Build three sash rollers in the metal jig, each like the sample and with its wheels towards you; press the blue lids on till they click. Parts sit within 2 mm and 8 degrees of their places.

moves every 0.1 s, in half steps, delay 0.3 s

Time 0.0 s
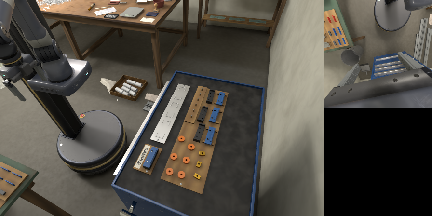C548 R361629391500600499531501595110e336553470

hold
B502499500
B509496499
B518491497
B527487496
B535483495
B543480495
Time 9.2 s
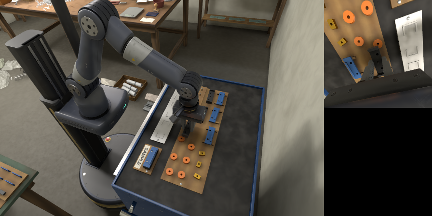C548 R507668363502600499409502540025e442564395

R433504511
R458504506
R481504503
hold
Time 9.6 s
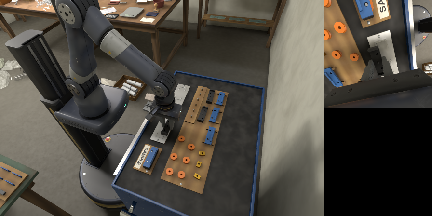C548 R489669367502600500408502538025e430558399

hold
hold
hold
R498506504507500507500
R497512507513500513500
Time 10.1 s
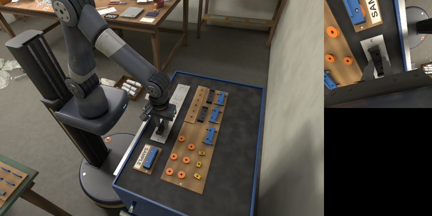C548 R487670367501600500408501538025e429557399

R498514504511500509500
R497510499
R497504495
R496500493
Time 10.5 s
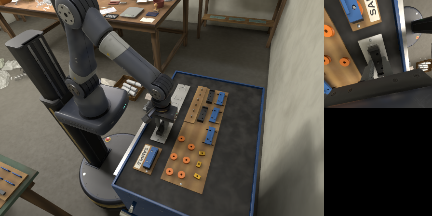C548 R487672368495600506408493538025e433559396

R497502495496500501500
R499502496491500504500
R502502496
R507502496497500499500
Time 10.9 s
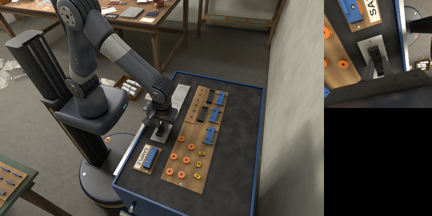C548 R486672368495600506408493538025e434559396

R503502498496500491500
R499502498492500484500
R499502498494500487500
R497502499
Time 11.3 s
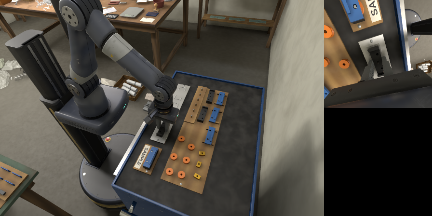C548 R487673367495600502408495539025e434559397

hold
hold
R497500499500500500510
R497500499500500500507
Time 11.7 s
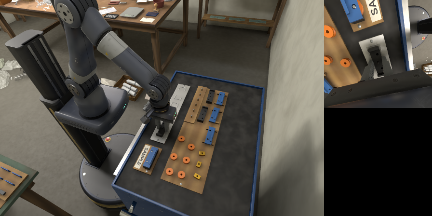C548 R487673367501600499408501539025e431558398

hold
hold
R498490501
R498470501
R506466506
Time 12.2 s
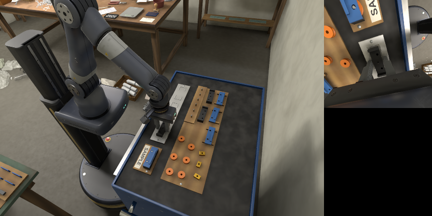C548 R487673367501600499408501539032e431558398

R519482514
R540496531
R566498552
R585496566500498500500
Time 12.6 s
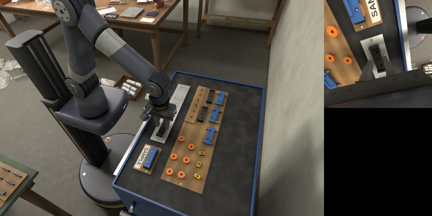C548 R488668368501600499408502539032e429557400

R591498571
R592498573
R592498573
R594500572502498499500
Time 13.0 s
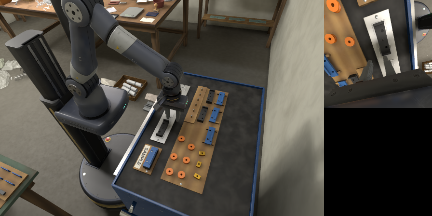C548 R506668382501600499407501538032e440561403

R593500570
R591500571
R589500571499498498500
R575502558
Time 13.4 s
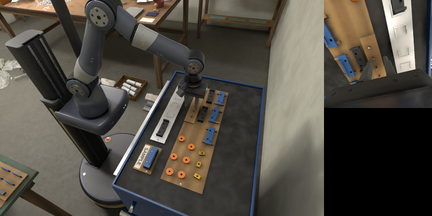C548 R525668396501600500407501537032e453569408

R549504537
R524502518502500499500
R506498506
hold
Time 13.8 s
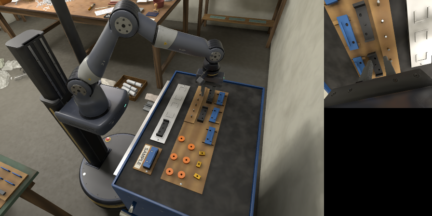C548 R543668410501600499407501536032e465578414

hold
hold
R497498499
R497500499
R497508499
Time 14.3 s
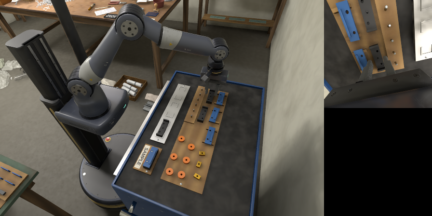C548 R545669411501600500407501536032e465579414

R496516498500498500500
R498520497
R499520498
R497514499
R497506499
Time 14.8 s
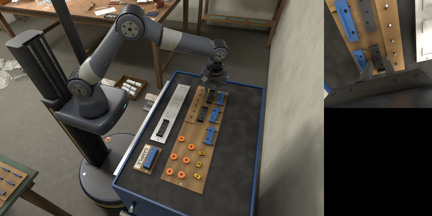C548 R545671411501600500406501535032e466580414

R497502499
hold
hold
R497498499500500500482
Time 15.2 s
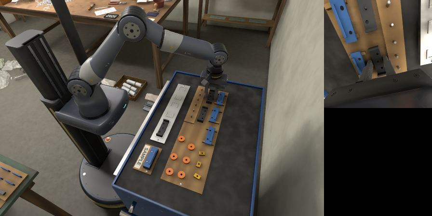C548 R545674411501600500406501535032e467581414

hold
hold
hold
hold
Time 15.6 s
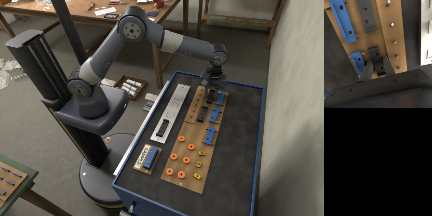C548 R545674411501600499406501535026e467581414

hold
R497478499
R495462496
R481468493
R461486485
R429492473
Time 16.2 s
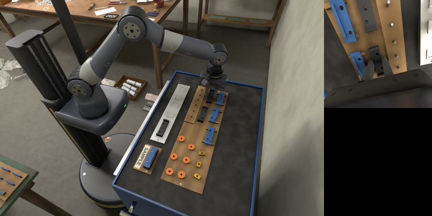C548 R545672411501600499406501535025e466579414

R398490463500502500500
R381492455500504500500
R378496454
R381502455500502500500
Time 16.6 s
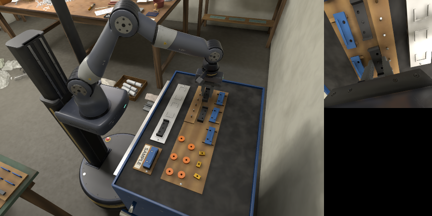C548 R534669407501600499407501536025e455570412

R388506459500502500500
R415508470501502502500
R448506480
R477502491
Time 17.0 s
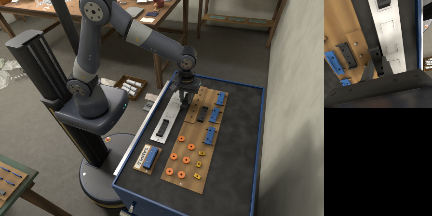C548 R508669398502600500407502538025e438559409

hold
R499500498
hold
hold
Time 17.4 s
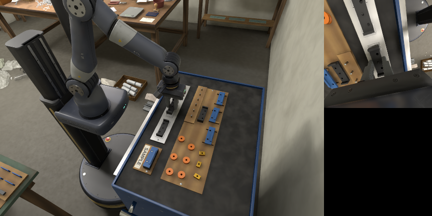C548 R498670394501600500408501538025e433557408

hold
R498504504507500507500
R497510507513500513500
R499512503511500509500
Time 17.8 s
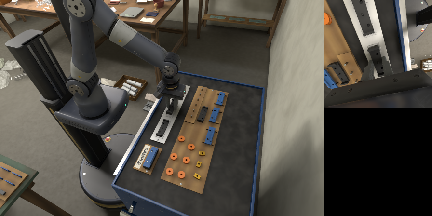C548 R498670394501600500408501538025e434558408

R497510499
R497506495
R496502493
R497502495496500501500
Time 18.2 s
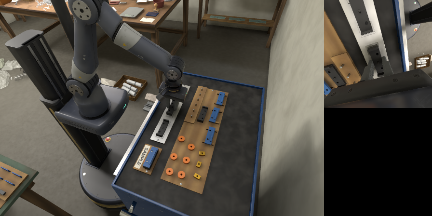C548 R498673395495600507408492538025e438560406

R498502497492500503500
R502502496494500502500
R505502497497500499500
R503502498494500492500
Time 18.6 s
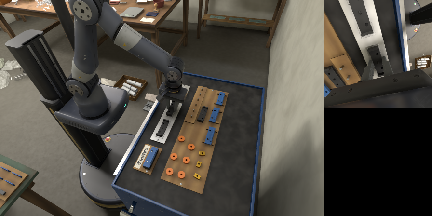C548 R498673394494600504408493538025e439560406

R502502499492500484500
R500502500496500486500
R497502499
hold
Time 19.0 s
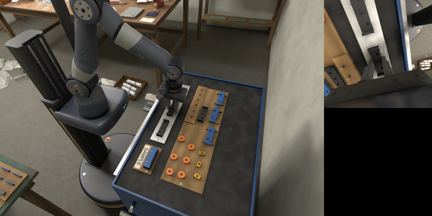C548 R498673394499600500408499539025e437559407

hold
R499500498
hold
hold
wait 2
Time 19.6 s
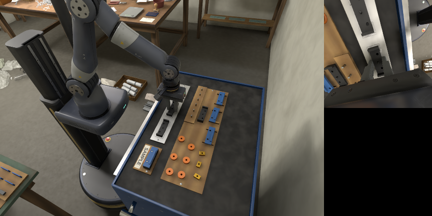C548 R498673394501600500408501539025e436559408

hold
hold
hold
R499500498500500500511
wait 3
R498494501
R498478501
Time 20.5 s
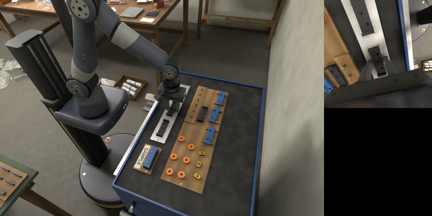C548 R499674394501600500408501539036e436559407

R500466500
R510476501
R529492500
R558496497
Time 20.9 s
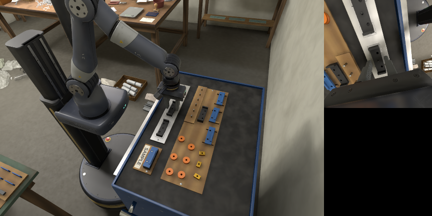C548 R499670394501600500408501539036e434558408

R580494497500502500500
R590496497
R594498497
R593500498
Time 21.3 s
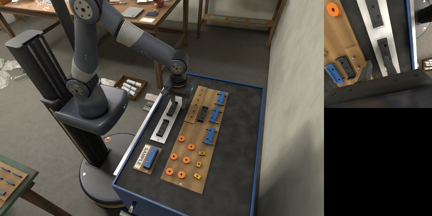C548 R510668394501600500408501539036e441561407

R585500498500502500500
R561500498
R535500498
R513498498501500497500
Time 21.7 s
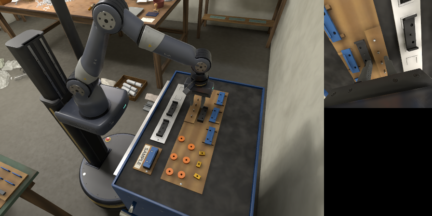C548 R531668393500600499408501540036e456571406

hold
hold
hold
R497510499
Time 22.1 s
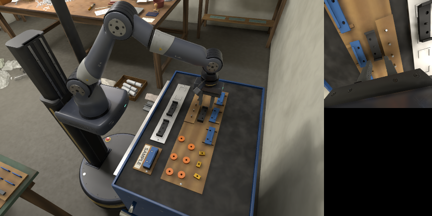C548 R535668393501600500408501540036e459574406

R497520499
R497520499
R498514501
hold
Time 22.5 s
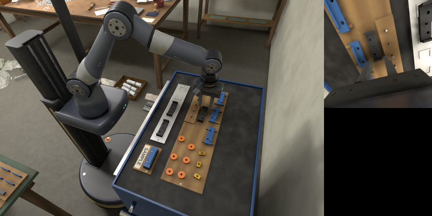C548 R535670393501600500408501540036e460574406

R497502499
R499498498500500500478
hold
R497498499
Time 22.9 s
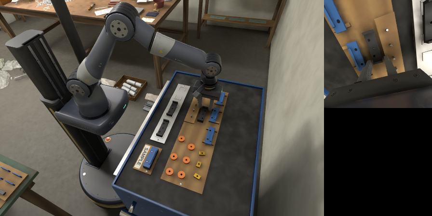C548 R535673393501600500408501540034e461575406

hold
hold
hold
R497480499
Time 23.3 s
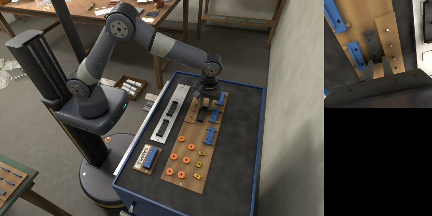C548 R535672393501600500408501540025e461575406

R497462499500502500500
R494468502500512500500
R489482505500526500500
R481490511500550500500
R476490514500570500500
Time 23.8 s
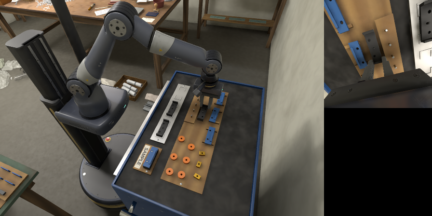C548 R535668393501600500409501542025e459573406

R470492516500580500500
R468496517500586500500
R469498518500588500500
R469500518500588500500
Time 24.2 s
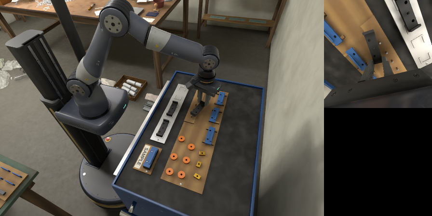C548 R531666396501600500434501575025e455570408

R470498516500586500500
R470498516500586500500
R470498516500588500500
R469498518502588499500
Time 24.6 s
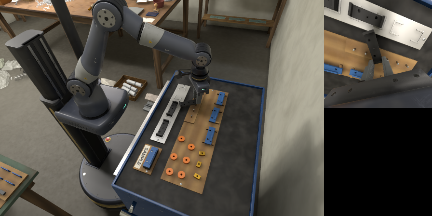C548 R525666400501600499493501600025e450566410

R469498518502588499500
R469500518500586500500
R471500517501586502500
R470498516500588500500
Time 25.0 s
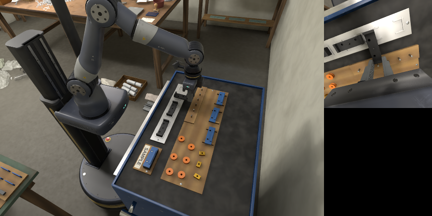C548 R519666404501600500556500583025e445563411

R470498516500588500500
R471498517500584500500
R471498517500584500500
R471500515500578500500
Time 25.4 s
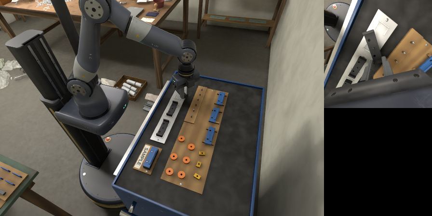C548 R512666408501600499597499523025e441561413

R478508510502558499500
R487514506502536499500
R495508503500518500500
hold
